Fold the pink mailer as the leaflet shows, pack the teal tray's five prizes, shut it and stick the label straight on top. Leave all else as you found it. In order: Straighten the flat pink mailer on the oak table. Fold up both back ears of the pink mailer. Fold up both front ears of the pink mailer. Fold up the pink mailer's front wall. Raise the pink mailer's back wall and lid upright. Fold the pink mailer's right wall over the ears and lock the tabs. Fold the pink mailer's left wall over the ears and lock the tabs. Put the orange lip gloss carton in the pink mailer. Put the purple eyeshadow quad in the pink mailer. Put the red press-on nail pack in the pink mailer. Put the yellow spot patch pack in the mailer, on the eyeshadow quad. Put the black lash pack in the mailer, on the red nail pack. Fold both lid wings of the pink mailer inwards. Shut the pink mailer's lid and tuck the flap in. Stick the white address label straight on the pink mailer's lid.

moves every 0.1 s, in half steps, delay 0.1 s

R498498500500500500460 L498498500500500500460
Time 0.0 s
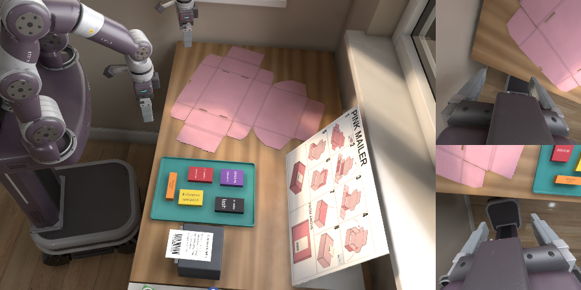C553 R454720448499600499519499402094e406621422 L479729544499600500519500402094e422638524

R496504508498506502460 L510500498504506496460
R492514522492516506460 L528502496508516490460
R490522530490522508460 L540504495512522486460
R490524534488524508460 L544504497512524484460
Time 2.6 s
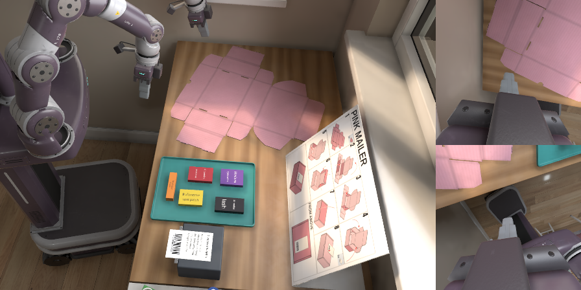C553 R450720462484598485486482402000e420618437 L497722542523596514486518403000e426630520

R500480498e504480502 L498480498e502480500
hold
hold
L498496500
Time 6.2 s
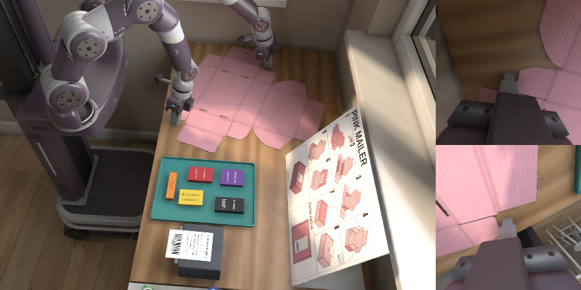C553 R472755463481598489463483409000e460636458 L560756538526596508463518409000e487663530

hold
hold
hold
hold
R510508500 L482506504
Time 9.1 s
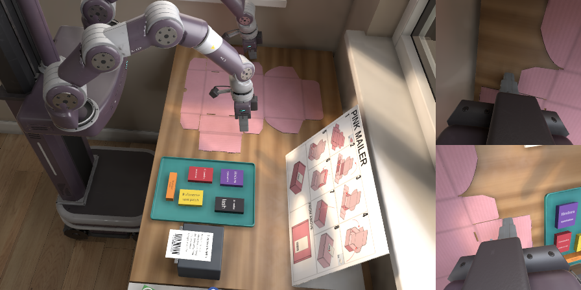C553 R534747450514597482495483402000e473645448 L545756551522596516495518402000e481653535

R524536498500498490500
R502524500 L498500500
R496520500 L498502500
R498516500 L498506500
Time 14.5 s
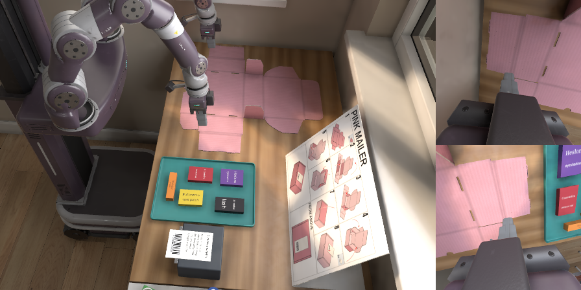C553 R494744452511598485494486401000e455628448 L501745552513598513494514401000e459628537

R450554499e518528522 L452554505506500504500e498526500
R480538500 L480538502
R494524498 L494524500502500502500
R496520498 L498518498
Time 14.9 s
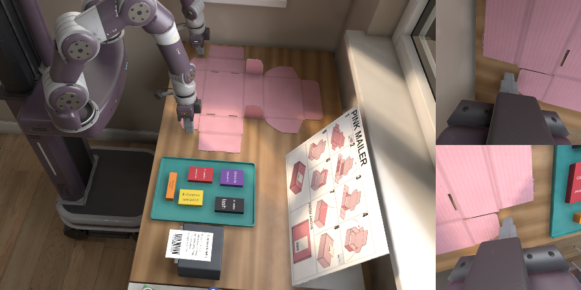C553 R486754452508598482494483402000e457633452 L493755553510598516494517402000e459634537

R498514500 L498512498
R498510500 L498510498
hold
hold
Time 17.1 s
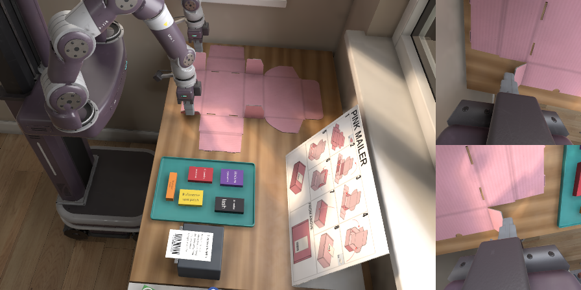C553 R486742464508599493494494400000e450625453 L491742540509599506494506400000e455623533

R505518568 L495518430
R501530556504500498500 L495530440496502500500
R499538544 L495538452
R500540532 L496538466498500500500
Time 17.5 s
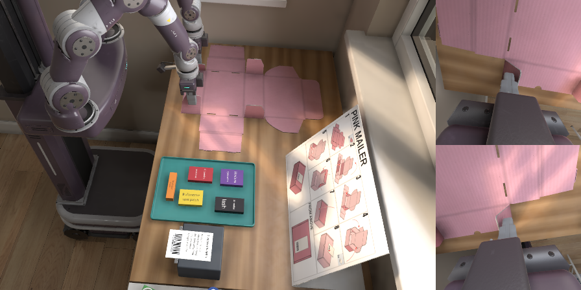C553 R488747479509600499493499400000e453631462 L490747526509600500494501400000e460626525

R500534520 L496532478
R498524510 L496524486
R498518504 L498518492
R498510502 L498510496
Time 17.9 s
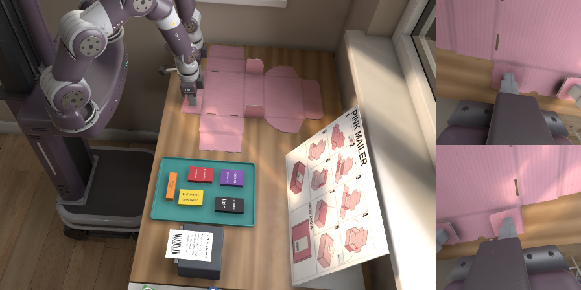C553 R488753483509600499493500400000e455636465 L490754522508600500494500400000e463631523

R498502498 L498500498
R498480492 L498482504
R498460484 L500460512
R496450474 L500450526
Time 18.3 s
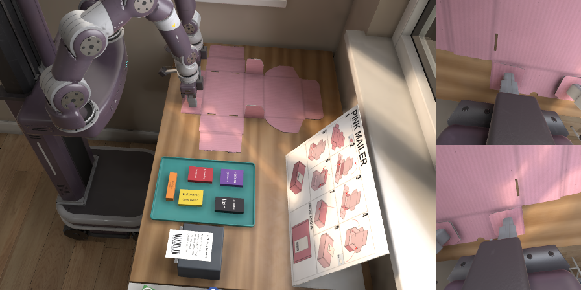C553 R488751482509600500494500400000e454633463 L490752522509600500494500400000e461628524

R495454464 L499454536
R497468460 L501468538
R499482462 L503482536
R498492470 L502492530
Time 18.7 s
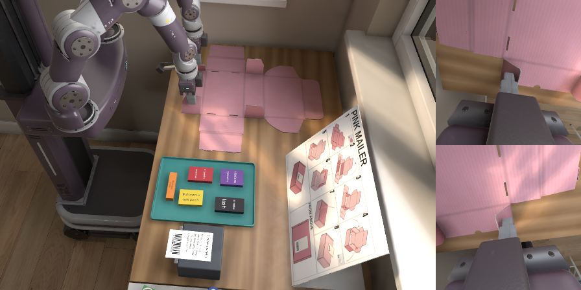C553 R487744476509600500494501400000e451628458 L490745528509600499494500400000e456624528

R494496474 L502496526
R490494470 L512494528
R482496466 L528494528
R470502474498500502500 L560496515502500502500
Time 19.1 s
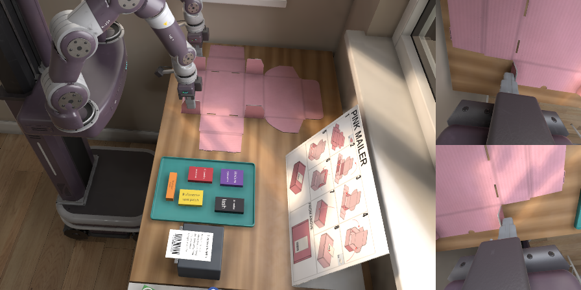C553 R486743470509600500494501400000e450626454 L492743535509600499494500400000e456624532

R458510487498500504500 L586500495502500504500
R454514497500500506500 L589504463500500506500
R452514499 L573506435500500504540
R450514497500500506500 L547510411500500504540
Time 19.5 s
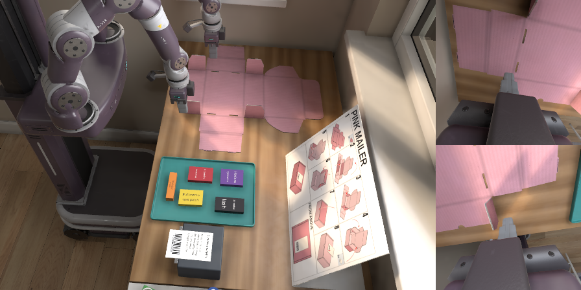C553 R478745467506600500494500400000e448625454 L509744532505600499494500400000e466631529

R452514499 L523516396500500504540
R464518511502500506500 L509532396500500504540
R476520524502500506500 L503546410500500504535
R492522534500500506500 L501546440
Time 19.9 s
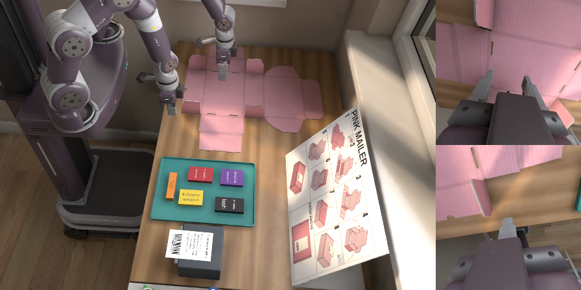C553 R470748468503600500494500400000e447626456 L515748515502600501494501400078e471635520

R503520536500500504500 L498534470
R506512524 L496522490
R500502510 L496516496
R498498502 L498512498
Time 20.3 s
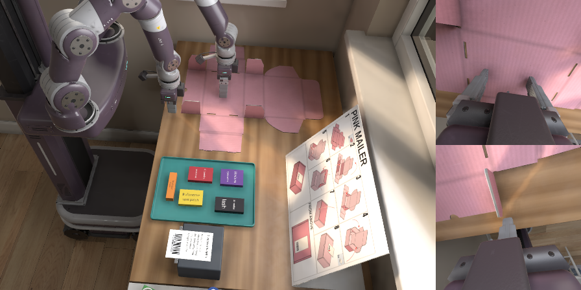C553 R470752474500600499494499400000e450630461 L515756507500600501494501400085e475642514

L498512498
hold
hold
hold
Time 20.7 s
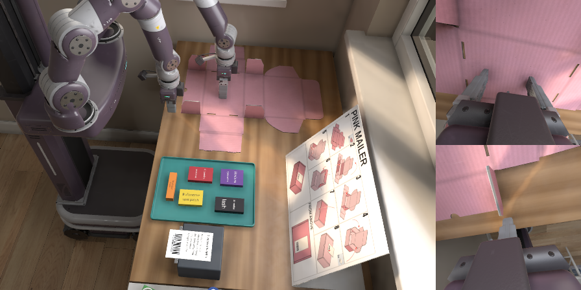C553 R470752474500600500494500400000e450630461 L515756507500600500494500400084e475642514

L498512498500500500500
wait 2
R510496500
R520494500
R520486500
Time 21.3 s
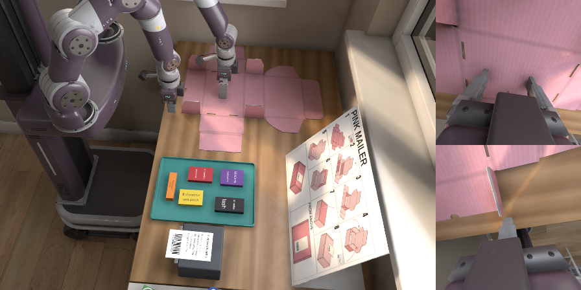C553 R471752474500600500494500400000e450630460 L515756507500600500494500400084e475643514

R512478498
R510472498
R510472498
R514474498
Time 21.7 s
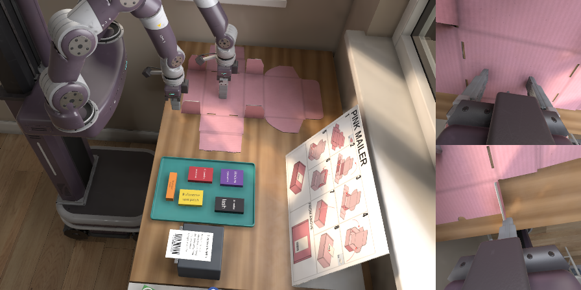C553 R474748474500600500494500400000e449628459 L515756507500600500494500400084e475643514

R516474498500500502500
R522472498500498504500
R528474498500498504500
R532476498502500506500
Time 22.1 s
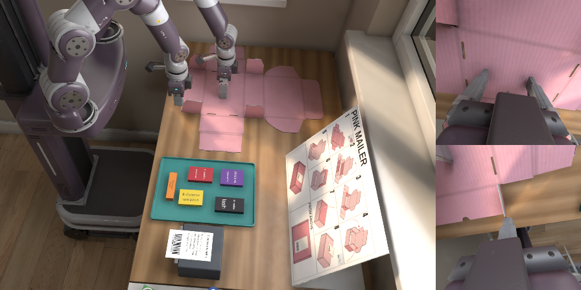C553 R477741474498600500495500400000e448625456 L515756507500600500494500400084e475643514

R538476499502500508500 L498512500
R546480497500500512500
R554486497500500512500
R562494497502500512500
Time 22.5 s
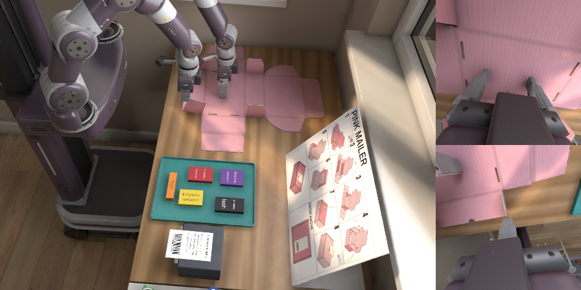C553 R483736474491600501494500400000e451625454 L515756507500600500494500400084e475643514

R564502497502500512500
R562516497500500508500
R558526495
R546534495500500502500
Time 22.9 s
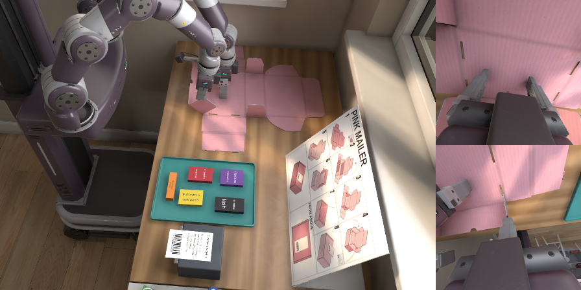C553 R497734473483599501494500400000e461632453 L515756507500600500494500400084e475643514

R536538497
R518532498
R502524498498500500500
R486506500498500486500
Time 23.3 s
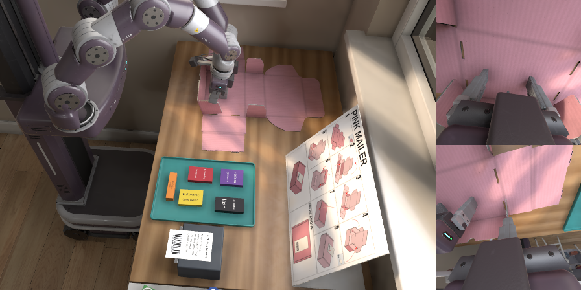C553 R505737473483599502494501400000e465637453 L515756507500600500494500400084e475643514

R474488504496500472500
R474474504497500464500
R494464502499500462500
R544466499499500464500
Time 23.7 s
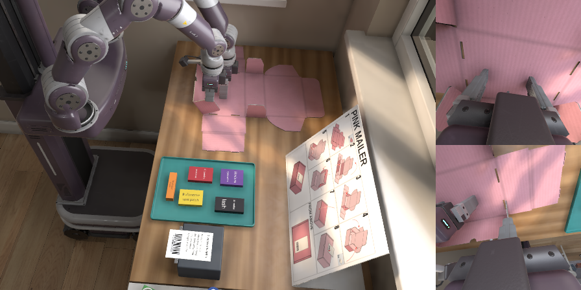C553 R501733473503600500494500400000e454626453 L515756507500600500494500400084e475643514

R596472495498500468500
R626484492498500470500
R632496490498500472500
R630502490498500478500
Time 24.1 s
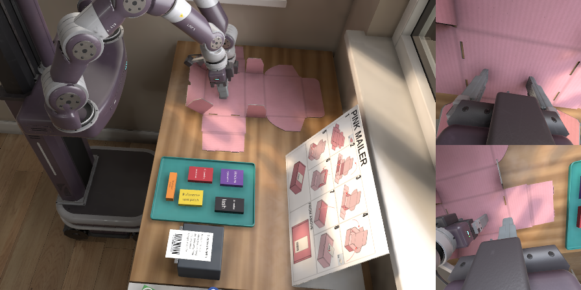C553 R517729472523597499494501400000e456628453 L515756507500600500494500400084e475643514

R626504490498500486500
R622510490498500492500
R616524490
R580560493
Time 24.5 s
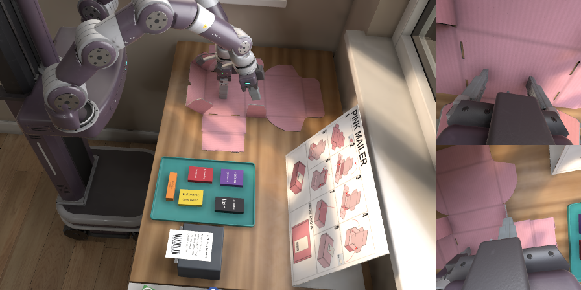C553 R544730470533594498494500400000e469640453 L515756507500600500494500400084e475642514

R540592497
R512582498
R498550500
R490518500
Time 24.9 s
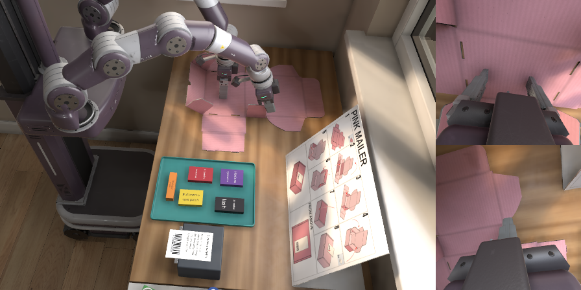C553 R555744470533594498494500400000e478657453 L515756507500600500494500400084e475642514

R482502502
R476494500
R474488502
R472482502
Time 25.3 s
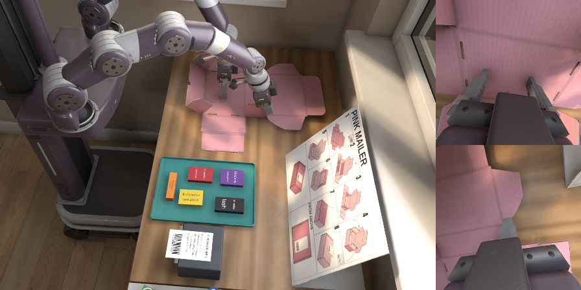C553 R553745470535594498494500400000e477655453 L515756507500600500494500400084e475642514

R470478502
R466478502
R462476501
R456478503
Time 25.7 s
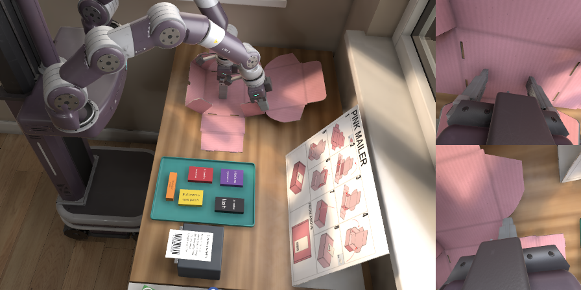C553 R547740470535594498494500400000e472646453 L515756507500600500494500400084e475642514

R450480503
R446484503
R442490503
R442498503500500506500
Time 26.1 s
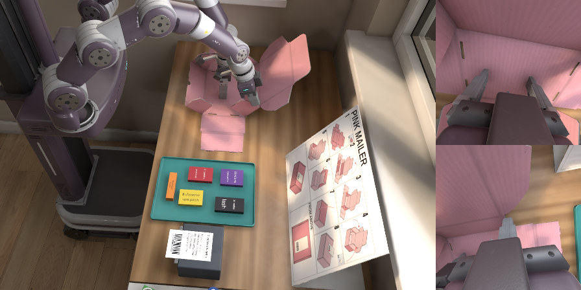C553 R539736470535594498494500400000e467640453 L515756507500600500494500400084e475642514

R442508503500500512500
R448514503500500520500
R452520503502500528500
R456518501502500532500
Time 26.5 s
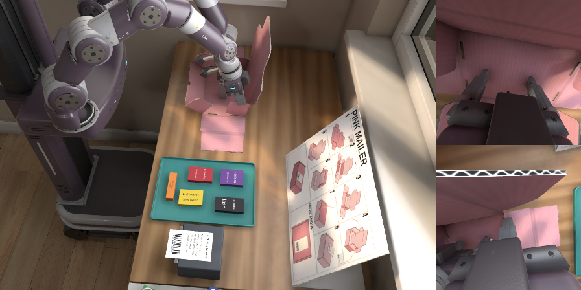C553 R528737471529596498494500400000e463636454 L515756507500600500494500400084e475643514

R458516501502500532500
R466510502502498524500
R476506502502500516500
R484504502
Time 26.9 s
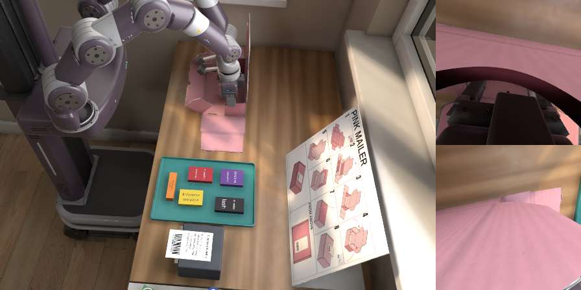C553 R520739472509600499494500400000e465638454 L515756507500600500494500400084e475642514

R492504500500500504500
R496504500
hold
hold
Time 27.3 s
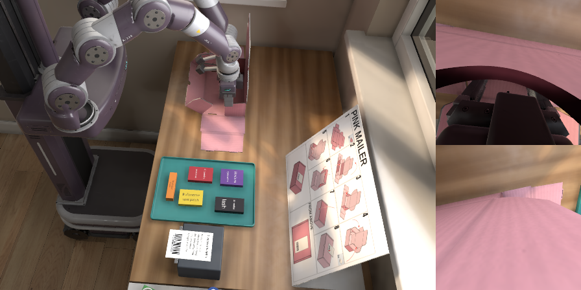C553 R518739472506600500494500400000e465638454 L515756507500600500494500400084e475642514

L496496502
L494476504500500500460
L490440506500500498460
L486408510500500498460
L480398520500500500460
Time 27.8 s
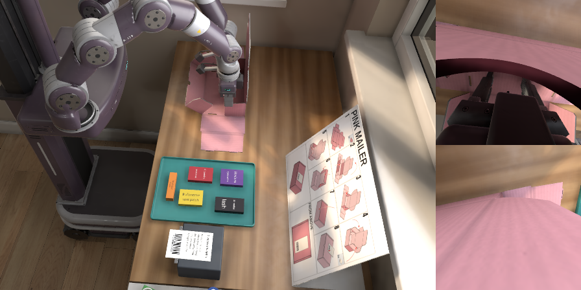C553 R518739472506600500494500400000e465638453 L514749507501600500494500400045e469634516

L472406532500500502460
L459436553500498502486
L449464575
L443490589e469468544
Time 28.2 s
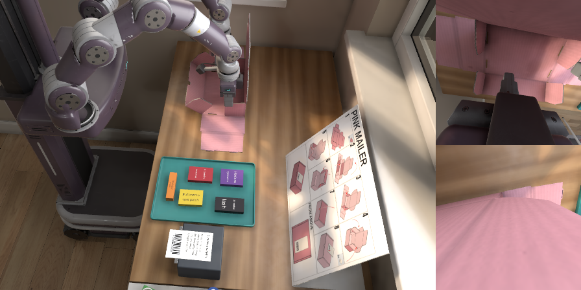C553 R518739472506600500494500400000e465638454 L509733514501600500494500400000e460625520

L445500587
L459504563
L475504536
L492510514
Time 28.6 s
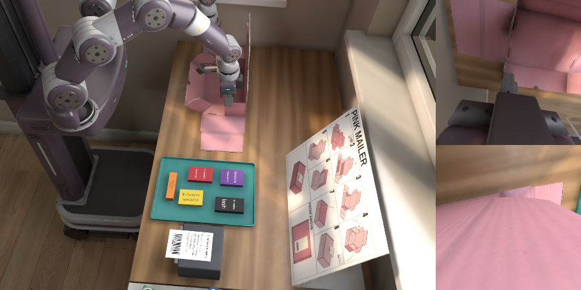C553 R518739472506600500494500400000e466637454 L498732530501600499494499400000e455620529

L502516504
L514514500502500500500
L524508498
L536508497
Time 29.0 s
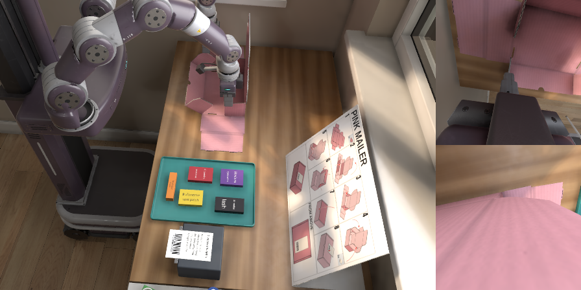C553 R518739472506600500494500400000e466637454 L499735532500600500494500400000e457621529

L544514497
L546520495
L544524495
L542528497
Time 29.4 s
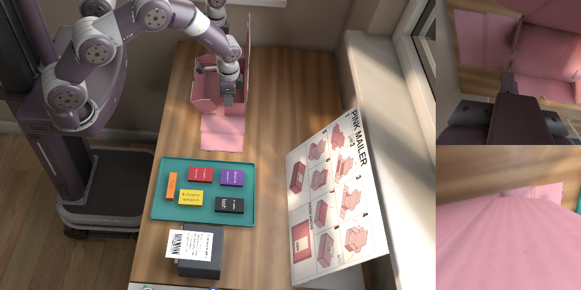C553 R518739472506600500494500400000e466637454 L508736532500600500494500400000e462626529

L536532497
L526534498
R500502498 L516532498
R498490494 L504524498
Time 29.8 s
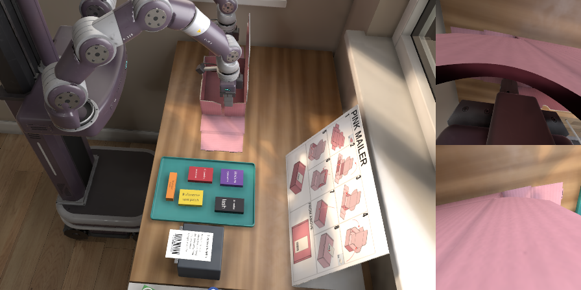C553 R518739472506600500494500400000e466637454 L516741531500600500494500400000e469632529

R496476484
R493468446496500498500
R483474404490500496500
R476482382486500496500
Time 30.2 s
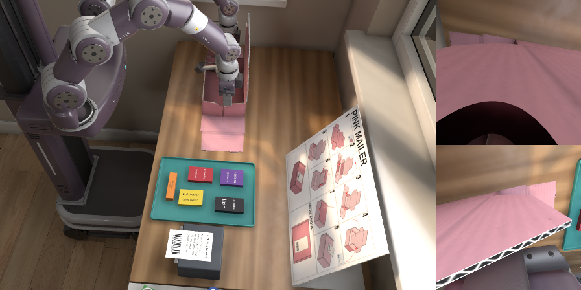C553 R517736467506600499494499400000e464634451 L517742531500600500494500400000e470633529

R476492380486500496500
R480516386486500496500 L500516500
R483544396486498496500
R489576418486498496500
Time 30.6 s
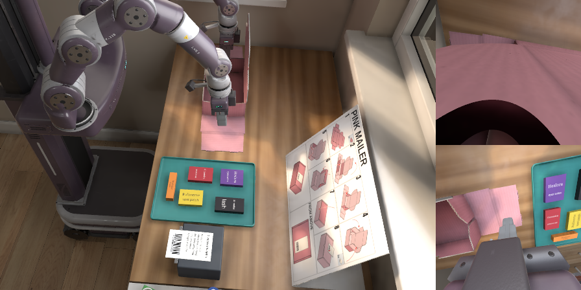C553 R512735443510599491494491401000e460628441 L517742531500600500494500400000e470633529

R495594444486500496500
R498580472
R500548490
R502526500
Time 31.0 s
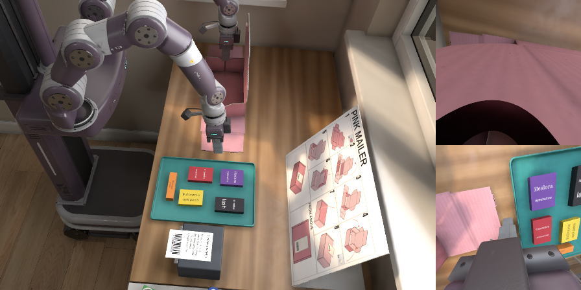C553 R510752430512598483494483402000e467638437 L517742531500600500494500400000e470633529

R502520500
R502514502
R500510500
R500510502
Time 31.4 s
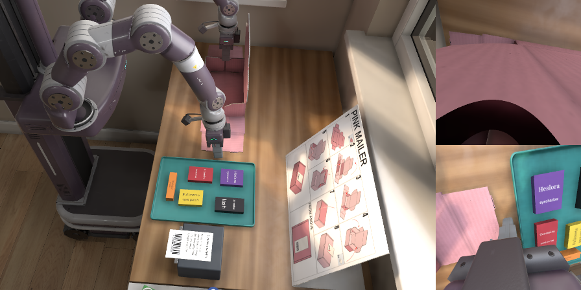C553 R510755430512598482494483402000e468640437 L517742531500600500494500400000e470633529

hold
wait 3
R508506504500496500500
R514504508500494500500
R516502520
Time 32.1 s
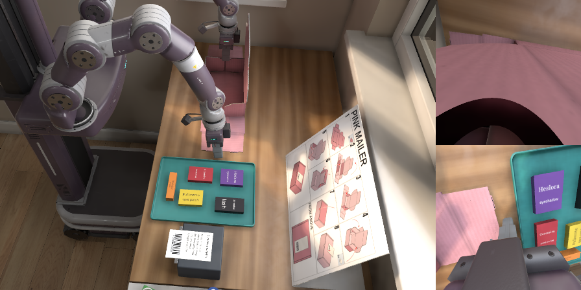C553 R511755430512598482496482402000e469641437 L517742531501600500494501400000e470633529

R512502526500498498500
R506494522
R502486514
R502474510498500500500
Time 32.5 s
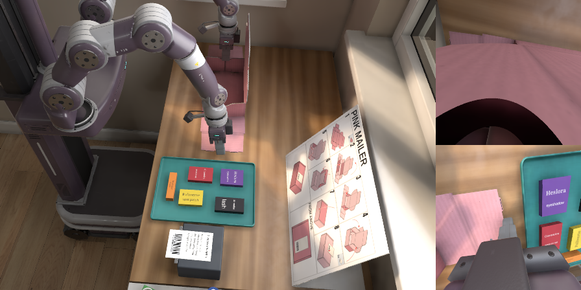C553 R512755433513597482497482402000e468641439 L517742531501600501494501400000e470633529

R504466512494500500500
R504458518492500498500
R504454526494500498500
R503456536504500500500
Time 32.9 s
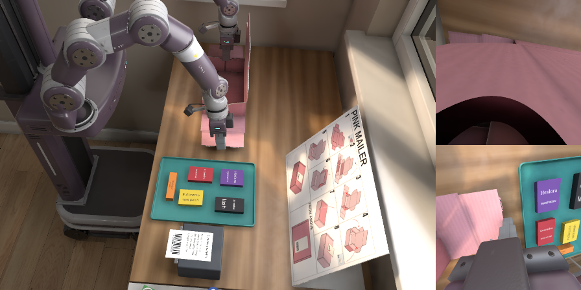C553 R512749434513597477497477403000e466637441 L517742531501600501494501400000e470633529

R503462546516500500500
R503470554534500498500
R503482560548500497500
R503498562554500497500
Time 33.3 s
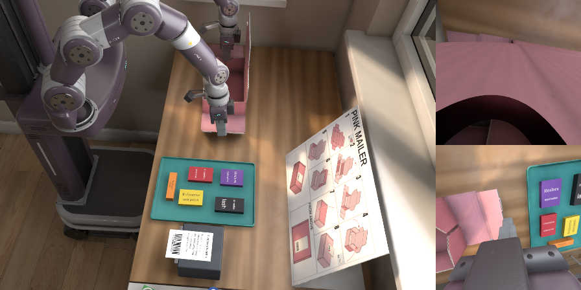C553 R513741443513598487497487401000e462631442 L517742531501600500494501400000e470633529

R503506558552500497500
R503506538536500499500
R504500516
hold
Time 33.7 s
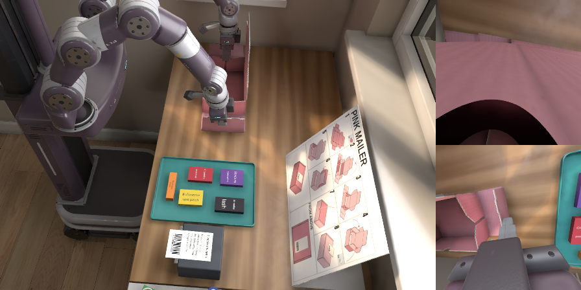C553 R513741454514597521497521402000e462632437 L517742531501600500494500400000e470633529

hold
hold
R500518510502502498500
R500538512
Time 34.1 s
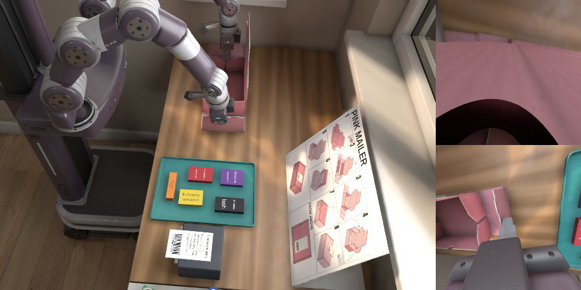C553 R513741454514597522497522403000e462632437 L517742531501600500494500400000e470633529

R498550500496502500500
R498548484488500502500
R496546482478500502500
R498540488474500502500
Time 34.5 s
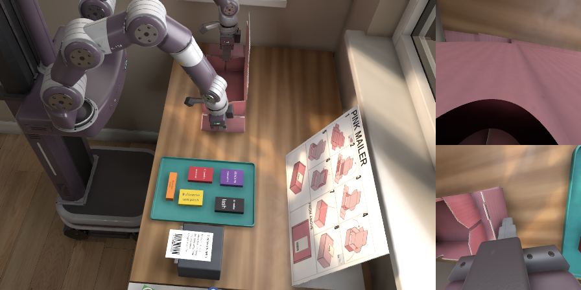C553 R513751453514598517496518402000e467638439 L517742531501600500494500400000e470633529

R500526498480500500500
R500514506486500500500
R500506510
R500502514
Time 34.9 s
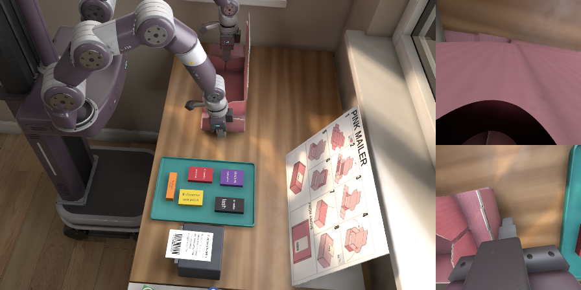C553 R513755452514599505496505400000e469640443 L517742531501600500494500400000e470633529

R500498514502500498500
R500494512508500498500
R498486508514500500500
R500478506518500500500
